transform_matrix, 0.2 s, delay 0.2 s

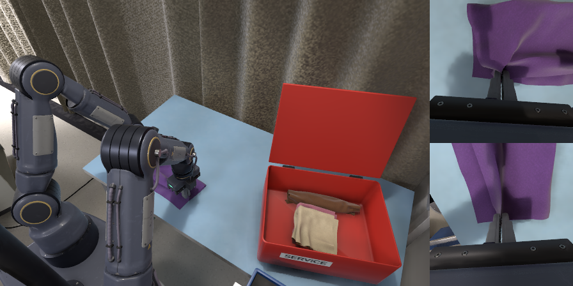R 422 4 31, 0 0 -100, 100 -3 0, 2. L 396 209 31, 0 0 -100, -5 -100 0, 2. Base. Camera 66 -437 868, 53 45 -72, 65 -76 0
right matrix: 0.033 0.999 -0.003 0.422 0.999 -0.033 -0.003 0.004 -0.003 -0.002 -1.000 0.031; gripper: 0.002
left matrix: 0.999 -0.045 -0.005 0.396 -0.045 -0.999 0.002 0.209 -0.005 -0.001 -1.000 0.031; gripper: 0.002
base: 0.000 0.000 0.000

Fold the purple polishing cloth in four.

right matrix: 0.034 0.999 -0.002 0.415 0.999 -0.034 -0.003 0.003 -0.003 -0.002 -1.000 0.024; gripper: 0.000
left matrix: 0.999 -0.047 -0.006 0.389 -0.047 -0.999 0.003 0.209 -0.006 -0.002 -1.000 0.024; gripper: 0.000
